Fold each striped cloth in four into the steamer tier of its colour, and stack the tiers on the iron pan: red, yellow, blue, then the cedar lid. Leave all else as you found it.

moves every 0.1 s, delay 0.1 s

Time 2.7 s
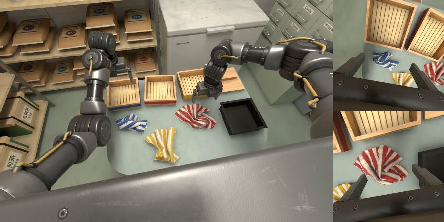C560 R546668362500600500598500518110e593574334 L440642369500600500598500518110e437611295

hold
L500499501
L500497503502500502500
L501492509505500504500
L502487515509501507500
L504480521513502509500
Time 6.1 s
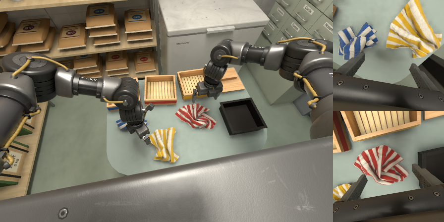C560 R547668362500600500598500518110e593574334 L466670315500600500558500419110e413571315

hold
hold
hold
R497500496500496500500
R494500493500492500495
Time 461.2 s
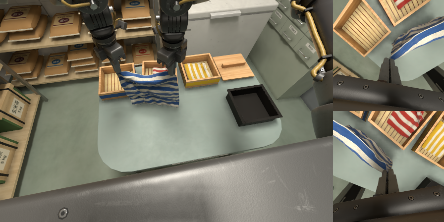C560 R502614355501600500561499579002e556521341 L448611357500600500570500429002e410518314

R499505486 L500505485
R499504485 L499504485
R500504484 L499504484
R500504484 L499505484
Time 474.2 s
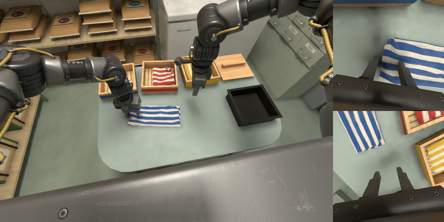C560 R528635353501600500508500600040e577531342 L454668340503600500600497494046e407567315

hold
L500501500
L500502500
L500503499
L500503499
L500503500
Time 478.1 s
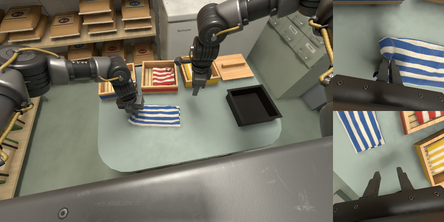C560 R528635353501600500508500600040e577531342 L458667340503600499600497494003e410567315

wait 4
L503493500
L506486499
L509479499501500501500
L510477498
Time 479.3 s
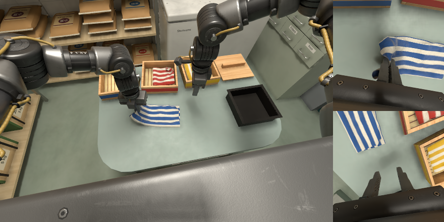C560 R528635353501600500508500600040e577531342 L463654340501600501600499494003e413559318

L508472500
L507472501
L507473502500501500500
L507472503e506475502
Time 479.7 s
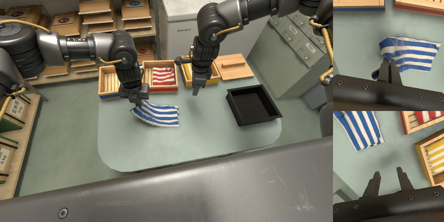C560 R527634353501600500508500600040e577531342 L466643340500600501600500494003e414551319

Re499497500 L507471503500502500500e507468501
L507471503e506469501
L506471503499502500500e505475500
L505472503499502500500e506474499
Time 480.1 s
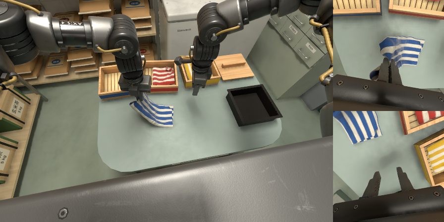C560 R527634353500600500508500600040e576530342 L469632341500600501600500492003e417540319

L504472504500502500500e507471498
L503473503500502500500e505471497
L503473503
L501474503
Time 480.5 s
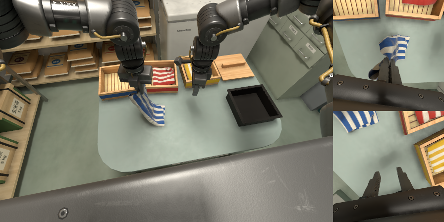C560 R527634353501600500508500600040e576530342 L470622343500600500599500489003e419530318

L499475505
L495475506501500500500
L492474508502499500500
L489474509503498500500e494474492
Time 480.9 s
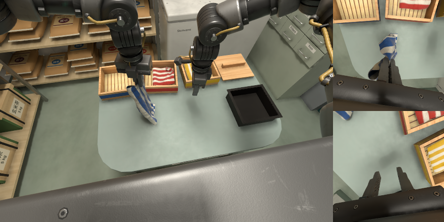C560 R527634353501600500508500600040e576530342 L470612344501600501599500489003e418523317

L486474511503497501500e495472491
L483474512503497501500e493473490
L482476513503496501500e490482492
L480478515503496500500e489485492
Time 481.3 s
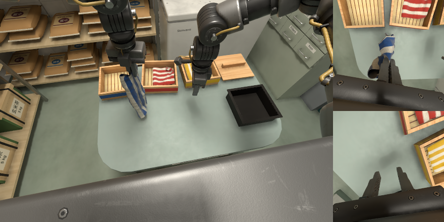C560 R527634353501600500508500600040e576530342 L464602349500600505600501493003e415514314

L479480516503496500500
L479482516503496500500
L480485515503496501500
L480488515503496501500
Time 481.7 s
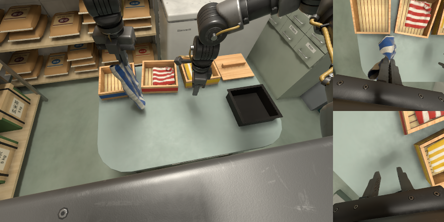C560 R528634353501600500508500600040e577530342 L457595355499600509600501498003e411510311

L481492516502496501500
L481494517502496500500
L480495518501496500500
L478495519501496500500
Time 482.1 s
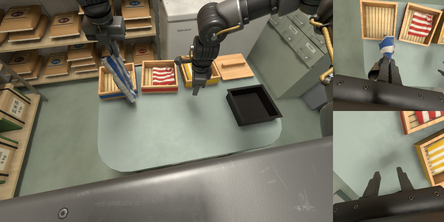C560 R527634353501600500508500600040e576530342 L450592360498599511600501503003e409509310

L477496520501496500500
L477496521502496500500
L477497521502496500500
L476497521501496500500
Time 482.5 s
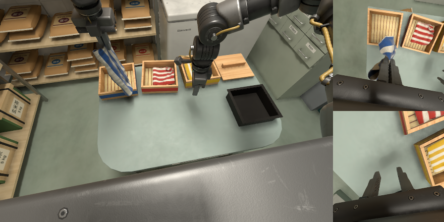C560 R528634353501600500508500600040e577530342 L441590368498599512600501508003e408510310

L477497521501496499500
L478497521501496500500e506502503
L480498520501497500500e508502503
L481498519501497500500
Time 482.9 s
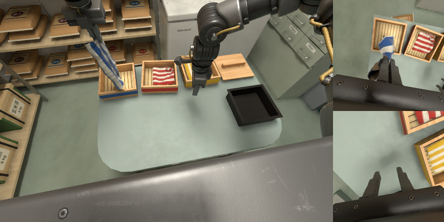C560 R528634353501600500508500600040e577530342 L432589376498599513599500514003e410511311

L482498517501497500500
L484498515501497500500
L487498512
L490498509501498500500
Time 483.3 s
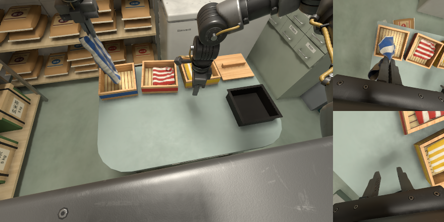C560 R528634353501600500508500600040e576530342 L426589383498599514599500517003e413514313

L495499505
hold
hold
hold
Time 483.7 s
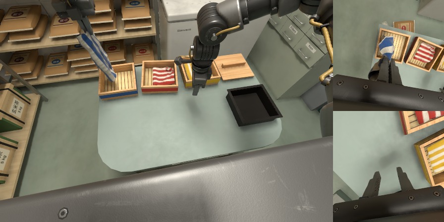C560 R528634353501600500508500600040e576530342 L424588385498599515598500518003e414514313

hold
hold
hold
hold
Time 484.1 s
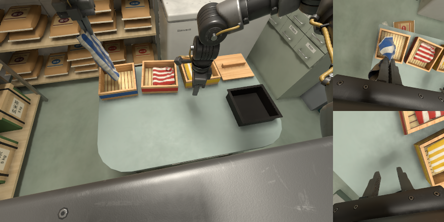C560 R528634353501600500508500600040e577530342 L424588385498599515598500518003e414514313

hold
hold
hold
hold
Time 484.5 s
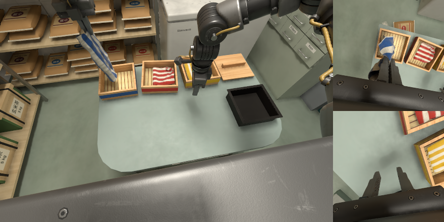C560 R528634353501600500508500600040e576530342 L424588385498599515598500518003e413514313

L499504500499500500500
L498509500
L498514500
L498515500
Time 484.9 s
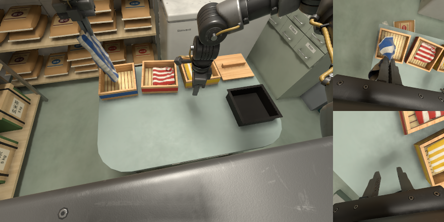C560 R527634353501600500508500600040e576530342 L423591385498599514598500518003e414516314

L497516500
L497518499
L497518499
L497516500
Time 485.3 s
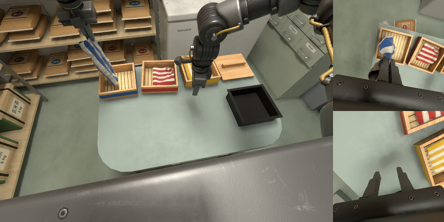C560 R528634353501600500508500600040e577530342 L422597385498599514598500518003e411520315

L496514500
L495512499
L494509498
L492507498
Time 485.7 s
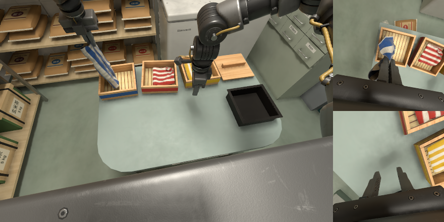C560 R527634353501600500508500600040e576530342 L421602384498599514598500518003e409523315

L489505498
L486504497
L484503497
L484503497499500500500
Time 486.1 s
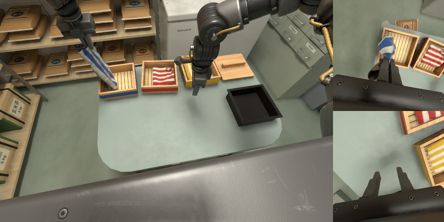C560 R527634353501600500508500600040e576530342 L417604384498599514598500518003e406523314

L485503497
L487504497e492499497
L489504497
L493503498
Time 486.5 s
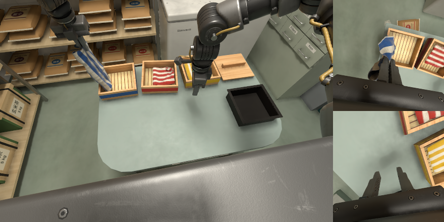C560 R528634353501600500508500600040e576530342 L411606383498599513598500518003e402524313

L497504499
L501504500
L504505501501499500500
L507505501
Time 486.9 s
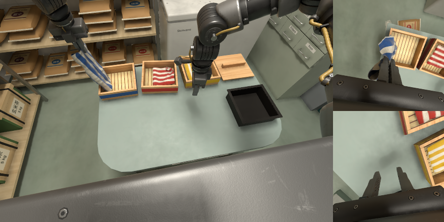C560 R528634353501600500508500600040e577530342 L410608382498599513598500518003e402525313

L507505501502500500500
L508505501
L509505501
L510505502
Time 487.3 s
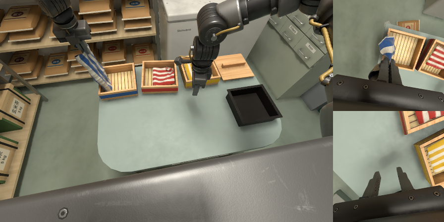C560 R528634353501600500508500600040e577530342 L413610383498599515598500518003e402526314

L511505502501500500500
L512505502
L514505502501500500500
L514505503
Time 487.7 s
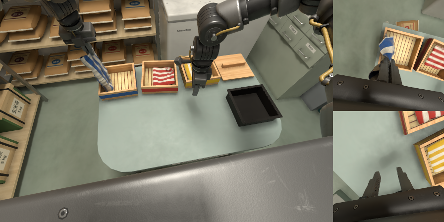C560 R527634353501600500508500600040e576530342 L417612383498599516598500518003e404528314

L514505503
L514506502501500500500
L514507502
L513509502501500500500
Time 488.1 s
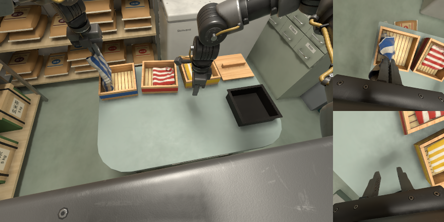C560 R527634353501600500508500600040e576530342 L422614385497599516598500518003e407529316

L513509502
L513510502
L514511502
L514512502501500501500
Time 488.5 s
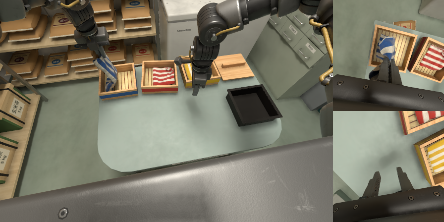C560 R528634353501600500508500600040e577530342 L427617385497599517598499518003e410531317

L513512503
L513512502
L512512502
L512512502
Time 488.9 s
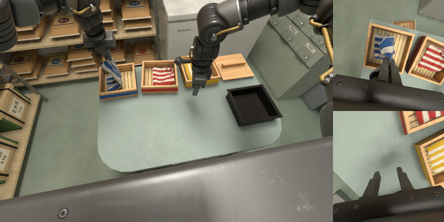C560 R528634353501600500508500600040e576530342 L432622386496598518598500518003e415536319

L513512503501500500500
L513513502
L513513502
L512512502
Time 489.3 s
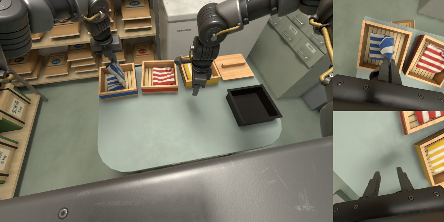C560 R527634353501600500508500600040e576530342 L437627387497598518598500518003e419540320

L513513502501500500500
L513514502
L513513502
L511513502
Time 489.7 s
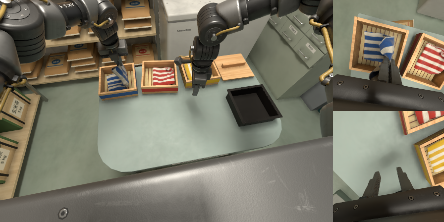C560 R528634353501600500508500600040e576530342 L442632388496598519598500518003e424544320

L510511502
L509510501501500500500
L508508501
L506506501
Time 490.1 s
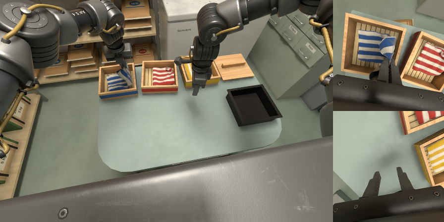C560 R527634353501600500508500600040e576530342 L446636389497598520598500518003e428548320

L503503501
hold
hold
hold
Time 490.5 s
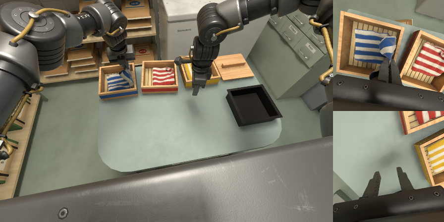C560 R527634353501600500508500600040e576530342 L447638389497598520598500518003e429549320

L496501499
L493503499
L490504499
L488505500
L486505500
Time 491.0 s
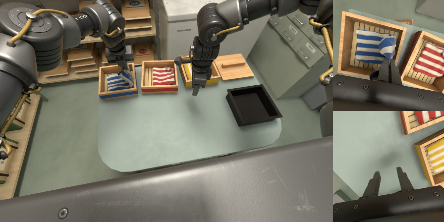C560 R527634353501600500508500600040e576530342 L444639389497598520598500518003e426549320

L485506499
L485506499
L485506498
L486506498
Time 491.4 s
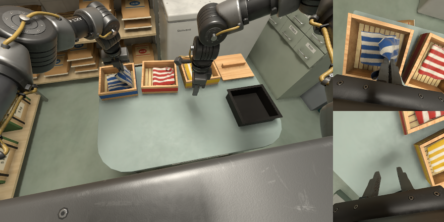C560 R528634353501600500508500600040e576530342 L439641389497598520598500518003e422551320

L486506498
L488507498
L489507498
L489508498
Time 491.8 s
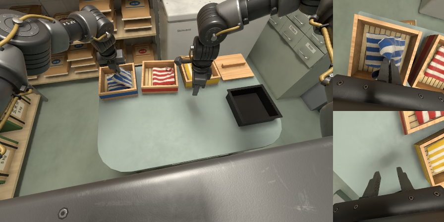C560 R528634353501600500508500600040e577530342 L434644388497598520598500518003e418552319

L488508498
L488508498
L488508498
L490508498
